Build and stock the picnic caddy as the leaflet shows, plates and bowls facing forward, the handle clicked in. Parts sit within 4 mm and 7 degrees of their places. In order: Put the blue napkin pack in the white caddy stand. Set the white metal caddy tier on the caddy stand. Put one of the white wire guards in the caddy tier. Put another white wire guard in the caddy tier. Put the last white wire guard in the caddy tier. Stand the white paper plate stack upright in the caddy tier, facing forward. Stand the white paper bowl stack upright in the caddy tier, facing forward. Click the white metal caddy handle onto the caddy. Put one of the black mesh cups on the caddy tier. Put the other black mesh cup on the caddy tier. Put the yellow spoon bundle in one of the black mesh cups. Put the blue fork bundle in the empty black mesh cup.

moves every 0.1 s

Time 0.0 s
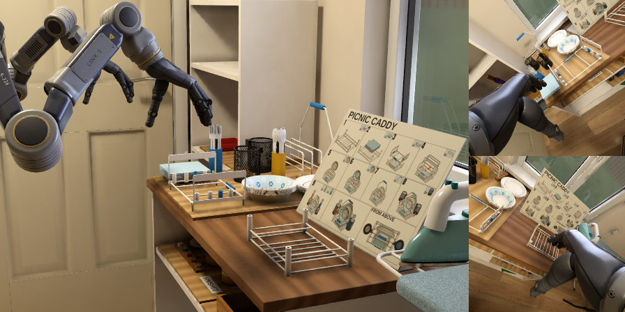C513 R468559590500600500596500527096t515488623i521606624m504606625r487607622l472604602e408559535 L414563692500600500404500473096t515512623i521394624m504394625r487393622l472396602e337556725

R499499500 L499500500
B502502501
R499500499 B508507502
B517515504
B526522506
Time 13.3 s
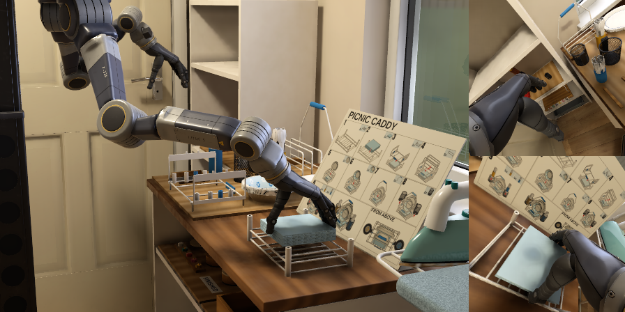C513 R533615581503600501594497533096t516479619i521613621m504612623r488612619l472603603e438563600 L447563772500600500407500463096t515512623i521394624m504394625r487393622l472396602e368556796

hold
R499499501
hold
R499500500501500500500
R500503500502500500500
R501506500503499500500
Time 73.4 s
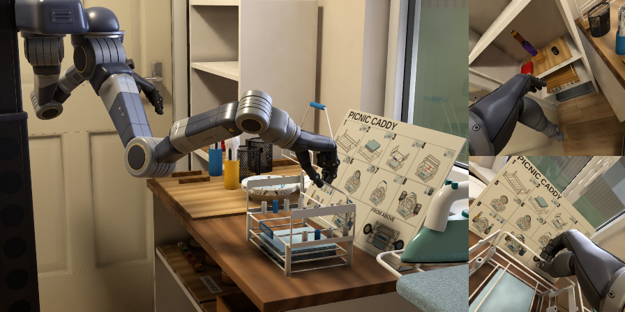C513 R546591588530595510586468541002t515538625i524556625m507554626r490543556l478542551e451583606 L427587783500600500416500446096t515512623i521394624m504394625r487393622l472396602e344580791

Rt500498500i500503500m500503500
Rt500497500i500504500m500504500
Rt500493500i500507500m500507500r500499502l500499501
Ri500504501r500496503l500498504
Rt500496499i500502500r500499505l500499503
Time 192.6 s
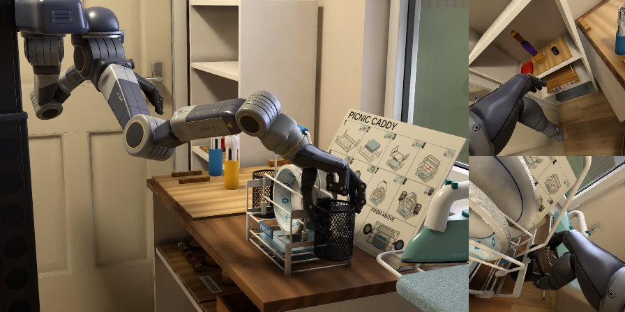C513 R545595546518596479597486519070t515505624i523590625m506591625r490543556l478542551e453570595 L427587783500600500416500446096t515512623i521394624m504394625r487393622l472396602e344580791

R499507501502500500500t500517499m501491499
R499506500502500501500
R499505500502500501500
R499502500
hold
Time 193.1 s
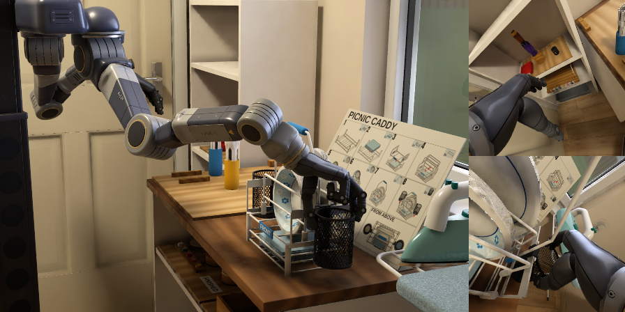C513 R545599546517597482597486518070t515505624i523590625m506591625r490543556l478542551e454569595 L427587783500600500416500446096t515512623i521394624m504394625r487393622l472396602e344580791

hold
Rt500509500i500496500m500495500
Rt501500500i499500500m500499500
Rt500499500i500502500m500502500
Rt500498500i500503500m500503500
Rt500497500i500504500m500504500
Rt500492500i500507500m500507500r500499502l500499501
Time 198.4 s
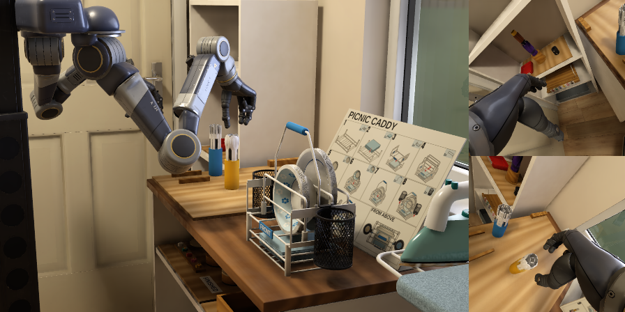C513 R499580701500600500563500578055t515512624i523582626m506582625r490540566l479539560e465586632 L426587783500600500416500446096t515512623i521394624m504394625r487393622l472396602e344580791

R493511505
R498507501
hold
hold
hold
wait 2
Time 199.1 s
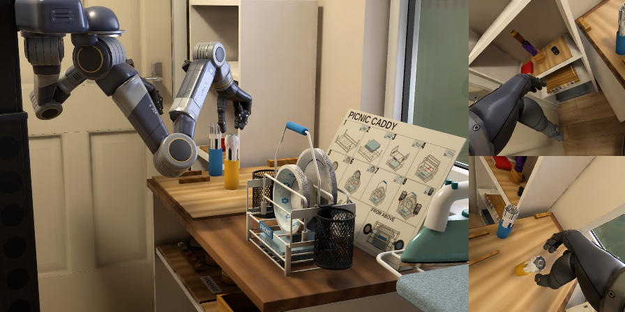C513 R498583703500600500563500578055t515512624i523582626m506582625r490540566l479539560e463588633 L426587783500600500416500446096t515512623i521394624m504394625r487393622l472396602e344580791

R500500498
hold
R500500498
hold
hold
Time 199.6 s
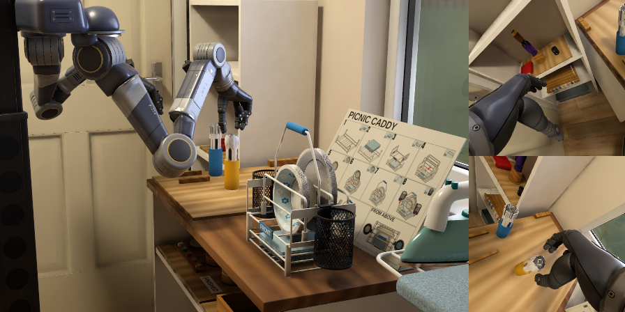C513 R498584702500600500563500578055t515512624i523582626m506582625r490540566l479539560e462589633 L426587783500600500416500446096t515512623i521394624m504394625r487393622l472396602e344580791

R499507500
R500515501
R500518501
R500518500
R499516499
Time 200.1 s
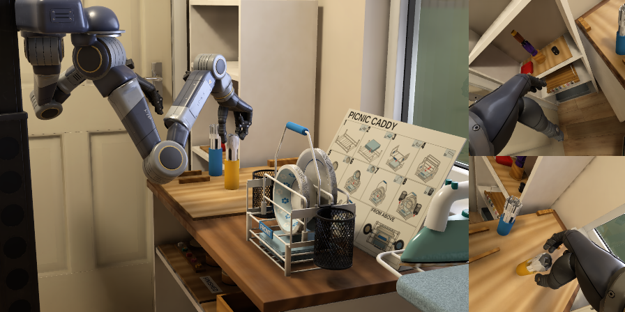C513 R498591703500600500563500578055t515512624i523582626m506582625r490540566l479539560e457593633 L426587783500600500416500446096t515512623i521394624m504394625r487393622l472396602e344580791

R499512499
R499506499
hold
R499500500
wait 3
Rt500508500i500492500m500492500
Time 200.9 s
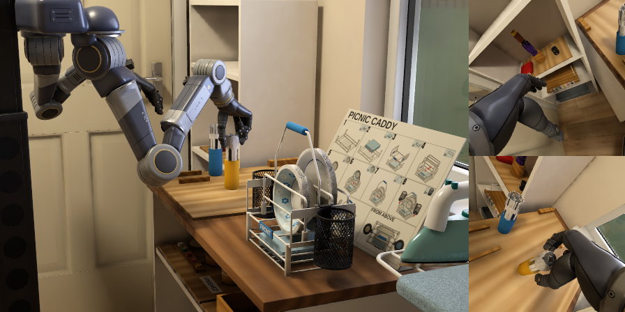C513 R498594703500600500563500578055t515512624i523582626m506582625r490540566l479539560e453595633 L426587783500600500416500446096t515512623i521394624m504394625r487393622l472396602e344580791

Rt500512500i500488500m500488500
Rt500512500i500488500m500488500
Rt500511500i500492500m500490500
Rt500501499i500498499m500499499
Rt501508498i500497499m500498498r500500498l500500498
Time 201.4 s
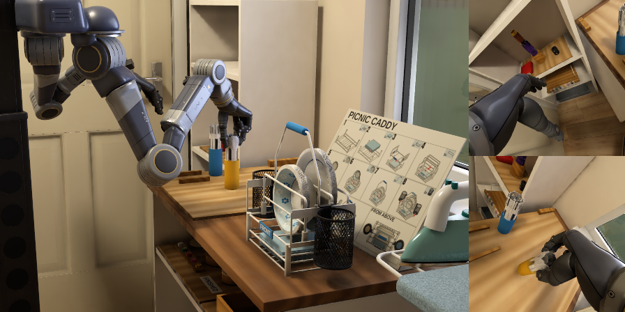C513 R498594703500600500563500578037t515519625i524571626m506571626r490540566l479539560e453595633 L426587783500600500416500446096t515512623i521394624m504394625r487393622l472396602e344580791

Rt501514496i499495498m500496497r500500497l501500497
Rt501515497i499493499m500494498
Rt501514497i499491498m500493498r500500497l501501497
Rr500500497
R499495499r500500497l500500498
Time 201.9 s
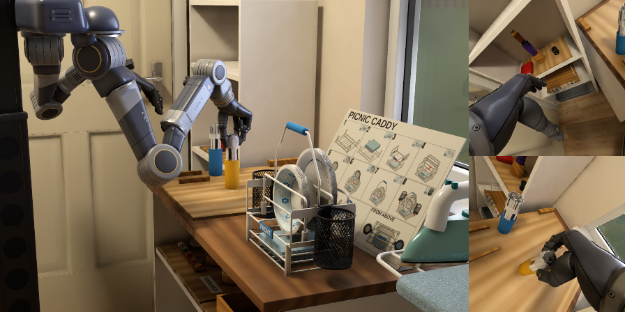C513 R498594703500600500563500578035t515521624i524571625m507571625r490540561l479540555e453595633 L426587783500600500416500446096t515512623i521394624m504394625r487393622l472396602e344580791

R500488499r500500497l500500498
R501477497
R502465493r500501497l500501498e528480498
R504458485501502499500e529477495
R508457474502505498500e523479491
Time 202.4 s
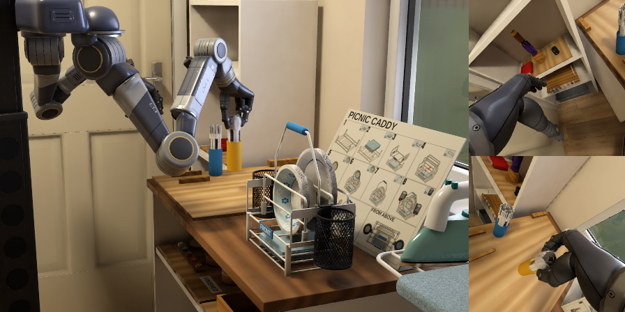C513 R500578698501600501564499577035t515521624i524571625m507571625r491541558l479540553e464587631 L426587783500600500416500445096t515512623i521394624m504394625r487393622l472396602e344580791

R512462465503507498500r499501498l500501498e516480481
R515469458503509498500e508477465
R517476454503510498500e500476453
R518481452502510498500r500502499e492481456
R518484451502511498500e489487467
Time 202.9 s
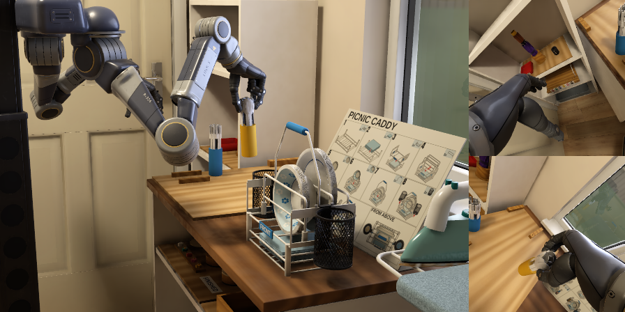C513 R508564674506600505577492564035t515521624i524571625m507571625r490543556l478541551e466576613 L426587783500600500416500446096t515512623i521394624m504394625r487393622l472396602e344580791

R519485452501511499500e488486468
R519487452500510500500e489486472
R519487451499510500500e490488479
R517488450499510501500e492488482
R516489450498511502500e490481476
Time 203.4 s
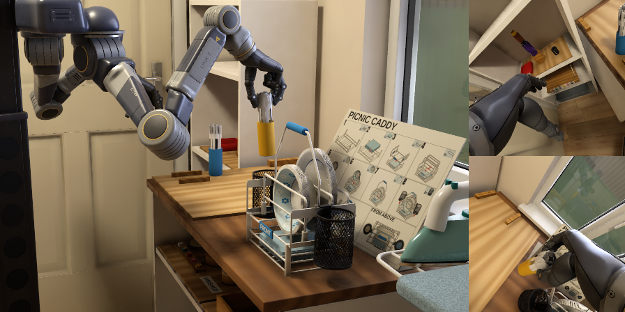C513 R518557647506600504588493548035t515521624i524571625m507571625r490543556l478541551e460569599 L427587783500600500416500446096t515512623i521394624m504394625r487393622l472396602e344580791

R513490450498511503500e489479476
R508490449498510504500e489483481
R500494454498508503500e488490486
R494500462498506502500
R492506474
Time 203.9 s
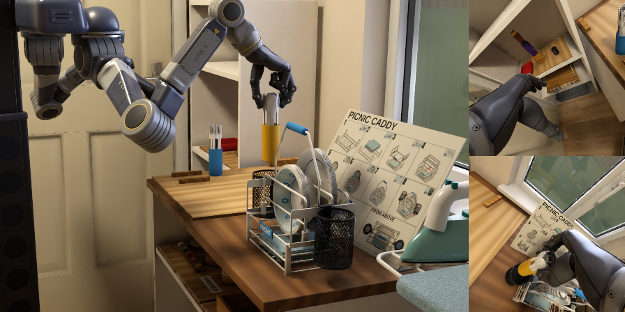C513 R519555623500600500594499534035t515521624i524571625m507571625r490543556l478541551e452562590 L427587783500600500416500446096t515512623i521394624m504394625r487393622l472396602e344580791

R494509488500501500500
R497508497
hold
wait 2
R498499500
hold
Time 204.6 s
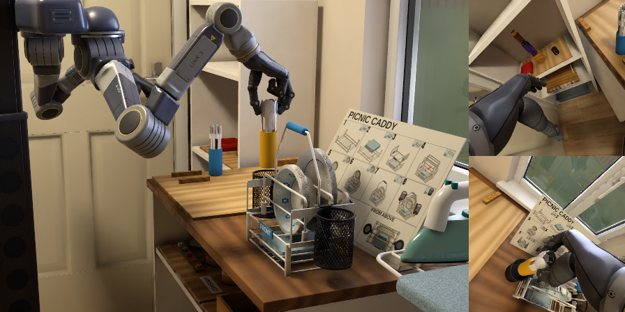C513 R518558621501600500594499534035t515521624i524571625m507571625r490543556l478541551e449565590 L427587783500600500416500446096t515512623i521394624m504394625r487393622l472396602e344580791

hold
R498499501
hold
R498499500
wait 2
R500507500501500501500
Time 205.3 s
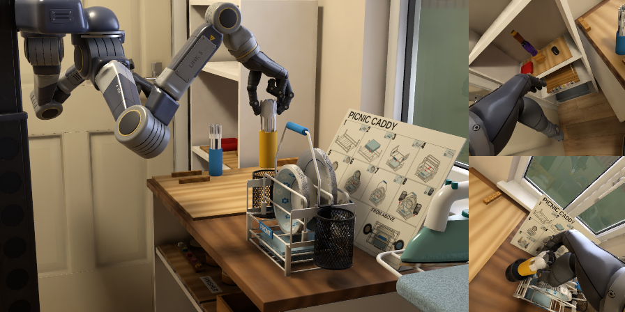C513 R518558621501600500594499534035t515521624i524571625m507571625r490543556l478541551e449565590 L427587783500600500416500446096t515512623i521394624m504394625r487393622l472396602e344580791

R502515499
R501526499
R499536500500500501500
R499540500e482526510
R499538500e481524510
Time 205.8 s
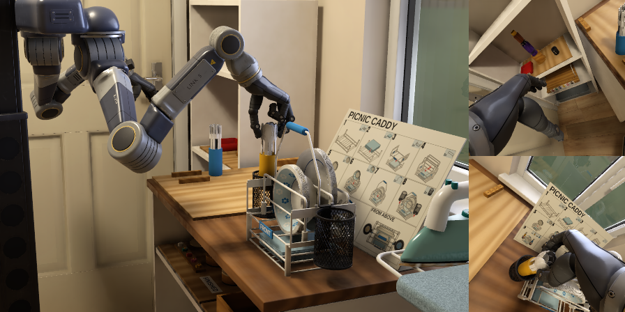C513 R519574621498600502594501534035t515521624i524571625m507571625r490543556l478541551e443576594 L427587783500600500416500446096t515512623i521394624m504394625r487393622l472396602e344580791

R498531500e484520510
R498524500
R499516500
R499510500e497509509
R499504499e500507507
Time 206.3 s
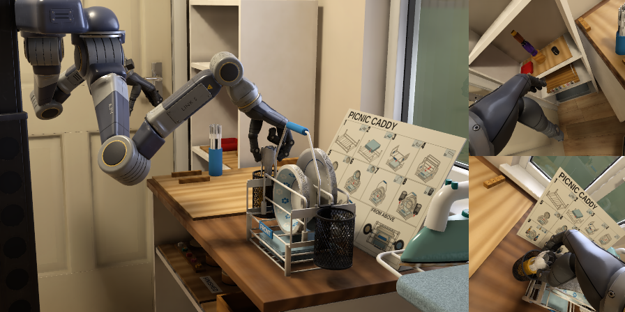C513 R519586621499600501594501533035t515521624i524571625m507571625r490543556l478541551e438584599 L427587783500600500416500446096t515512623i521394624m504394625r487393622l472396602e344580791

Re500503502
R499500500
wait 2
R500500500
R501500500
hold
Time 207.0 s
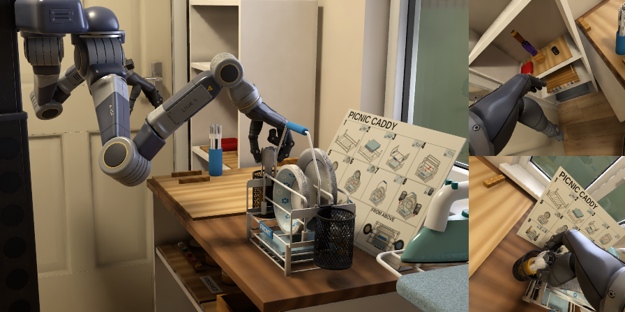C513 R519586621499600501594501534035t515521624i524571625m507571625r490543556l478541551e438584599 L426587783500600500416500446096t515512623i521394624m504394625r487393622l472396602e344580791

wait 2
Rt500507499i499496500m500497500
Rt500501500i500499500m500499500
Rt500499500i500501500m500501500
Rt500497500i500503500m500503500
Rt500497500i500504500m500504500
Rt500493500i500509500m500508500r500499502l500499501
Rm500507500r500496503l500498505
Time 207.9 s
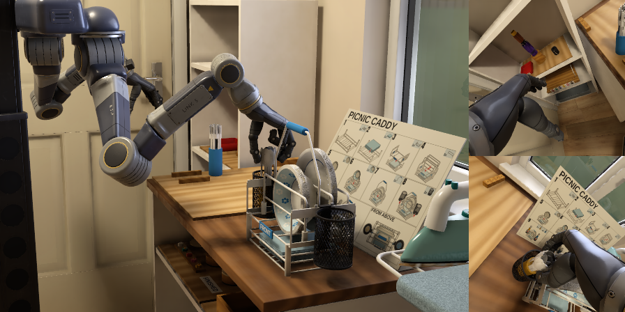C513 R519586621499600501594501534043t515517624i524575626m507575625r490543556l478541551e438584600 L427587783500600500416500446096t515512623i521394624m504394625r487393622l472396602e344580791

Rr500499505
Rr500499504
Rm500501500r500501505l501500502
Rl501500502
Rr500500503
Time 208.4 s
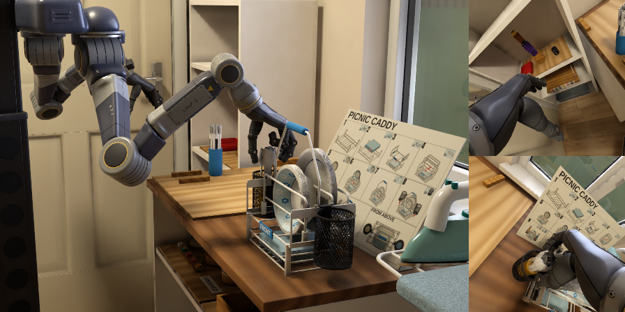C513 R519586621499600501594501534055t515512624i524582626m507581625r490541563l479539557e438584600 L427587783500600500416500446096t515512623i521394624m504394625r487393622l472396602e344580791

Rr500500502l500500502
Rl500500502
Rr500499501
R499494500m500501500r500499501
R499486500
R499477502
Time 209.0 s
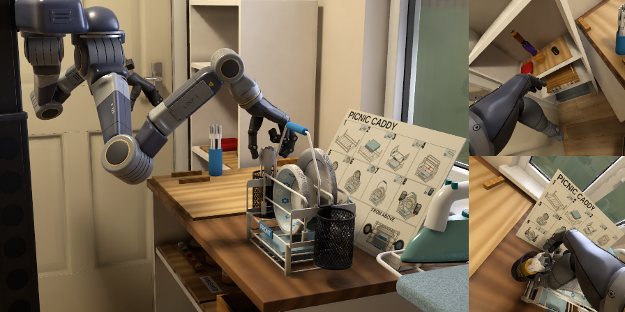C513 R519582621499600501594501534055t515512624i524582626m507582625r490540566l479539559e440583599 L427587783500600500416500446096t515512623i521394624m504394625r487393622l472396602e344580791

R498471505
R495474520500498499500
R492482541501494498500e515493502
R489489557501490497500e516498508
R488494563501487497500e518501513
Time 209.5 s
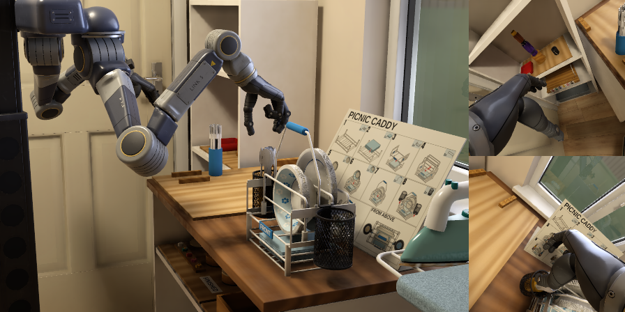C513 R517572641502600502590497544055t515512624i524582626m507582625r490540566l479539559e448578598 L427587783500600500416500446096t515512623i521394624m504394625r487393622l472396602e344580791

R488496565502486497500e519502516
R487497565502486496500e520501517
R487497564502486496500e521500519
R487498564503486496500e521500521
R486498564504486496500e520500523
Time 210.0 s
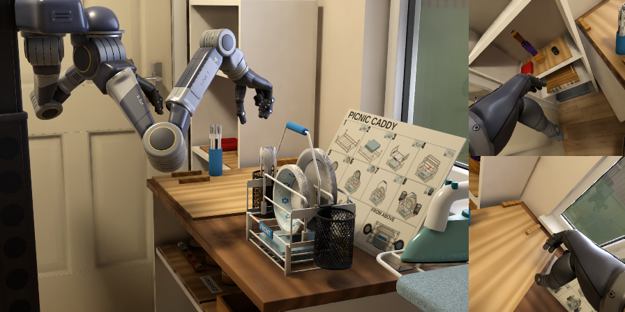C513 R511571677508599507575490565055t515512624i524582626m507582625r490540566l479539559e459578608 L426587783500600500416500446096t515512623i521394624m504394625r487393622l472396602e344580791

R484499563504486496500e520500524
R481501562504488496500e519500526
R478503561503491497500e518500530
R475505560502495498500e518498534
R472508558e518497538
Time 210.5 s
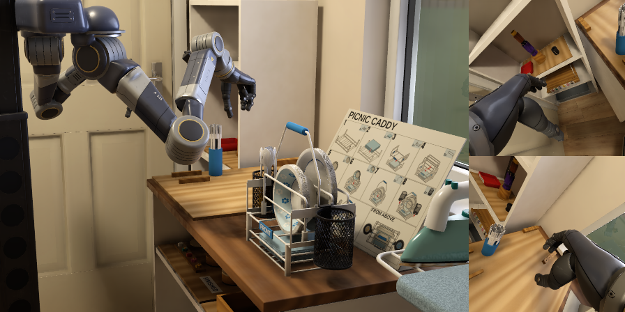C513 R501573711511599513562483576055t515512624i524582626m507582625r490540566l479539559e471577623 L426587783500600500416500446096t515512623i521394624m504394625r487393622l472396602e344580791

R470510557e517497541
R469511556e514497544
R471513550e508499541
R476515541e503501533
R483516527
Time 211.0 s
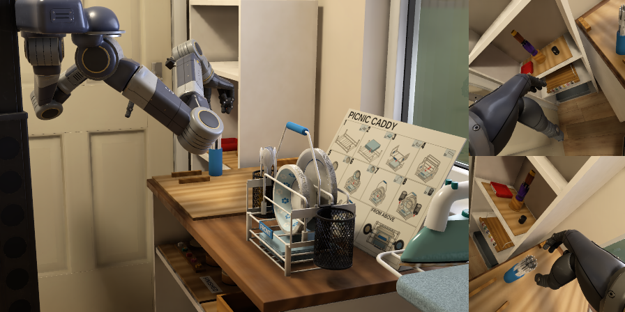C513 R488579737511599512562483576055t515512624i524582626m507582625r490540566l479539559e477575645 L426587783500600500416500446096t515512623i521394624m504394625r487393622l472396602e344580791

R491515512
R497511503
hold
hold
hold
hold
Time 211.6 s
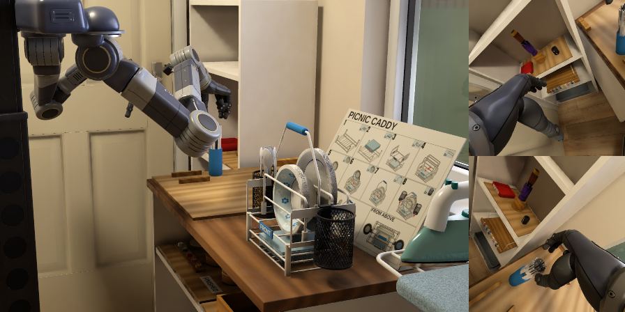C513 R486584741511599513562483576055t515512624i524582626m507582625r490540566l479539559e476578647 L426587783500600500416500446096t515512623i521394624m504394625r487393622l472396602e344580791

hold
hold
R500500498
hold
R500499498
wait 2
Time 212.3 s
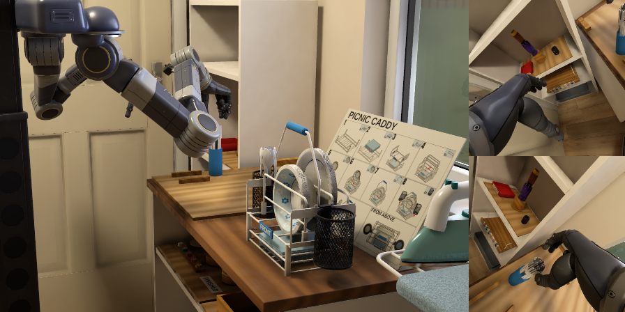C513 R486584740511598513562483576055t515512624i524582626m507582625r490540566l479539559e476578646 L426587783500600500416500446096t515512623i521394624m504394625r487393622l472396602e344580791

R498507499500499500500
R498514499
R498517499
R499517499
R499515499
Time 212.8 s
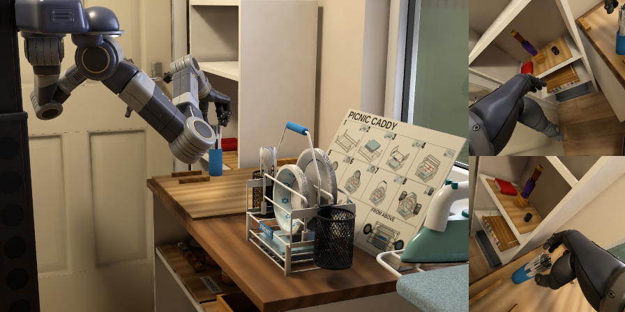C513 R486591740511599513562483577055t515512624i524582626m507582625r490540566l479539559e472582644 L426587783500600500416500446096t515512623i521394624m504394625r487393622l472396602e344580791

R499512499
hold
R500502499
hold
hold
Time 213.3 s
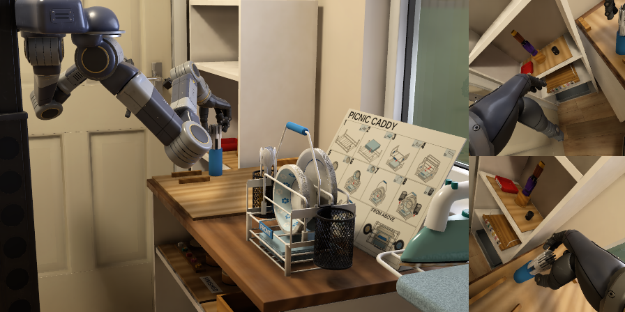C513 R486595740511599513562483577055t515512624i524582626m507582625r490540566l479539559e470584643 L426587783500600500416500446096t515512623i521394624m504394625r487393622l472396602e344580791

Rt500505500i500496500m500496500
Rt500512500i500488500m500488500
Rt500512500i500488500m500488500
Rt500511500i499488500m500488500
Rt500499500i499499500m499500500
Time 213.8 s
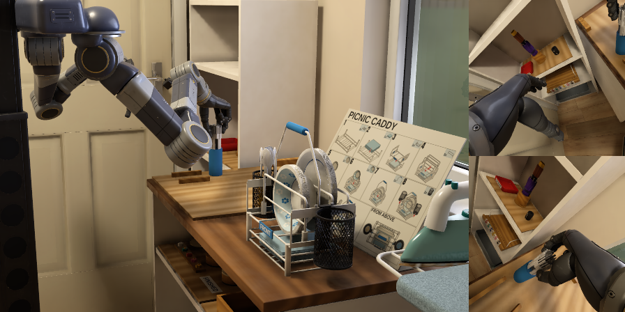C513 R486594740511599513562483577037t515520625i524570626m507571626r490540566l479539559e470584643 L426587783500600500416500446096t515512623i521394624m504394625r487393622l472396602e344580791

Rt500506499i499498499m499499499r500500499
Rt501512497i499496498m500497498r500500497l500500497
Rt501515497i499493498m500494498l501500497
Rr500500497
Rt501514497i499491498m500492498r500500497l501501498
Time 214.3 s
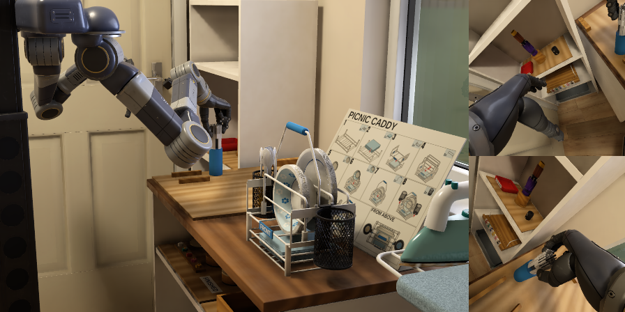C513 R486595740511599513562483577036t515521624i524571625m506572625r490540562l479539556e470584643 L426587783500600500416500446096t515512623i521394624m504394625r487393622l472396602e344580791

R499498499l500500498
R500492498m500493498r500500497l500500498
R502484495t501515497i499492499r500500497l500500498e508491499
R510480485e508490490
R520478472r500501498l500501498e505492479
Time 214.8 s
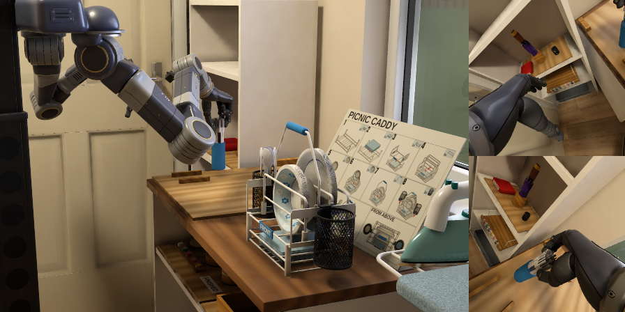C513 R489588736511599513562483577035t515521624i524571626m506571625r491540558l479540553e472581641 L426587783500600500416500446096t515512623i521394624m504394625r487393622l472396602e344580791

R525479463e502494472
R528479459e499494469
R529480458r499501499l500501499e497494469
R529481458e496493471
R529481458e496493473
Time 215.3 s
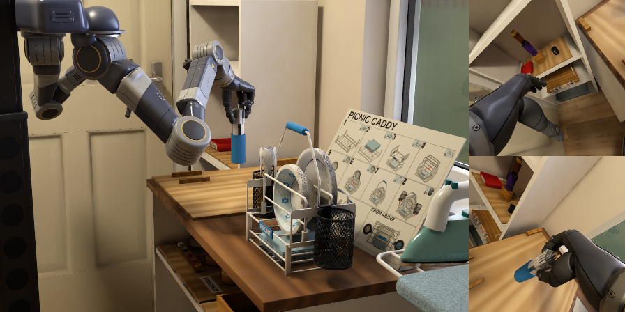C513 R504577713511598513562483577035t515521624i524570626m506571625r490541557l478542551e471578625 L426587783500600500416500446096t515512623i521394624m504394625r487393622l472396602e344580791

R529481458r500501499e497491475
R528481457e497490477
R528480457e497490479
R528480457501501500500e496490480
R527480458502503499500
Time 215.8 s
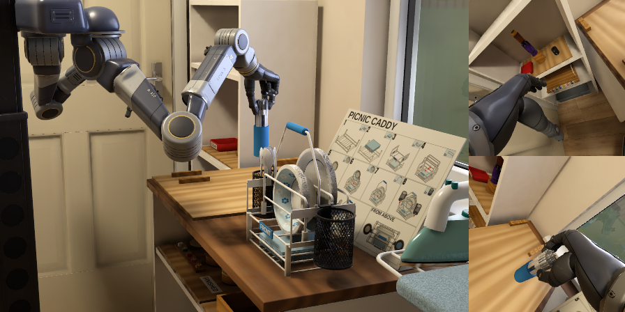C513 R519567690512598514562482576035t515521624i524570626m506571625r490542556l478542551e469573613 L426587783500600500416500446096t515512623i521394624m504394625r487393622l472396602e344580791

R526480458502507498500
R525480457503511497500
R525479457504513496500
R525479457504514495500e493494486
R524480457503514495500e494492486
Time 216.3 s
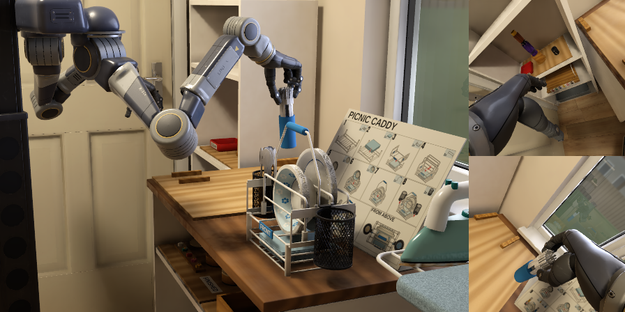C513 R534556666522596517576473559035t515521624i524570626m506571625r490542556l478542551e465570605 L426587783500600500416500446096t515512623i521394624m504394625r487393622l472396602e344580791

R524480456503514496500e496491488
R524480456502514497500e498490490
R523481456501514497500e499489490
R522481456501513497500e500487490
R521481456501513498500e501485491
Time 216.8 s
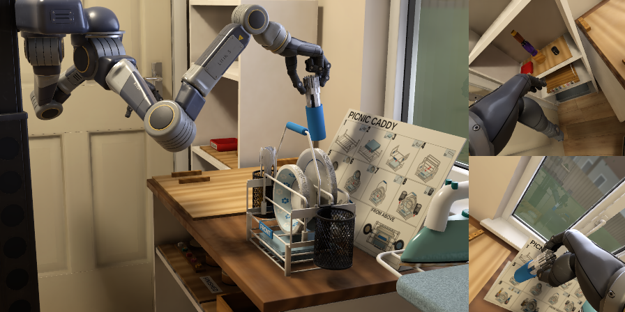C513 R547546641531594514586467538035t515521624i524570626m506571625r490542556l478542551e463564599 L427587783500600500416500445096t515512623i521394624m504394625r487393622l472396602e344580791

R521481455500514500500e503482492
R520483454499514501500e503481492
R519484453499514501500e503480492
R517485452499514502500e503479493
R515487451499514503500e503478494
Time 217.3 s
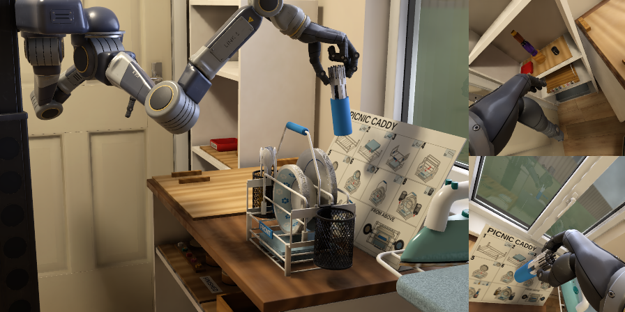C513 R557537615530595505594470514035t515521624i524570626m506571625r490542556l478542551e465553595 L427587783500600500416500446096t515512623i521394624m504394625r487393622l472396602e344580791

R513490450499514504500e503477495
R511493448499514505500e502477495
R508496448500514505500
R503500448500513505500
R499504448500512505500
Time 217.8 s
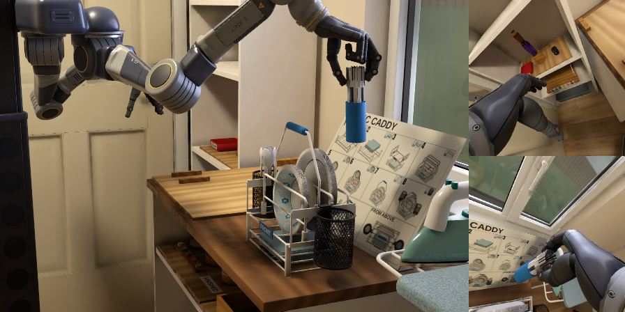C513 R561536586520598499597480490035t515521624i524570626m506571625r490542556l478542551e466541592 L427587783500600500416500446096t515512623i521394624m504394625r487393622l472396602e344580791

R494509448499509504500
R490513449499505502500
R486517451500503501500
R483521454
R481523457e483509489
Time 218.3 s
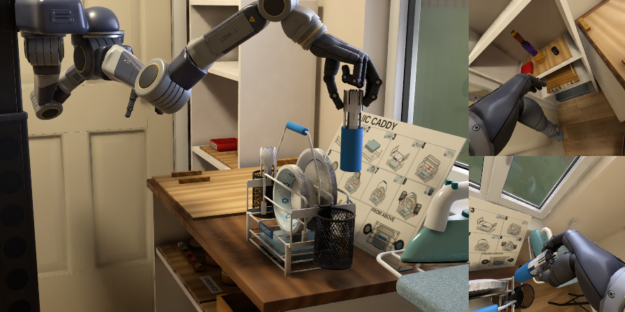C513 R554546559516599498597484482035t515521624i524570626m506571625r490542556l478542551e461541588 L427587783500600500416500446096t515512623i521394624m504394625r487393622l472396602e344580791

R480525460
R481524468
R484522477
R490517487
R494512495
